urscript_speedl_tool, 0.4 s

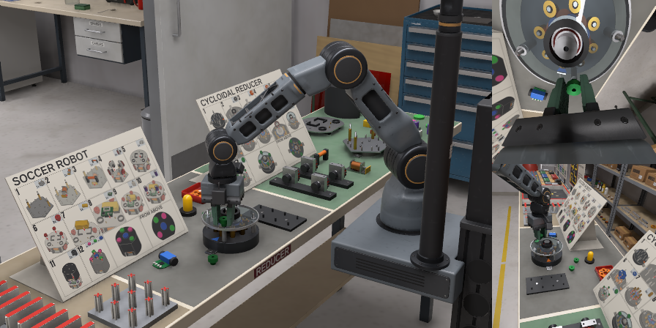R -67 807 1661, 1 100 0, 98 -1 -19, 23. Base. Camera 899, -1 37 93, 100 2 0

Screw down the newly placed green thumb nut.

speedl(in_tool([0.001, 0.002, 0.000, 0.00, 0.00, 2.15]), a=5)
rq_move(205)
set_base([0.000, 0.000, 0.000])
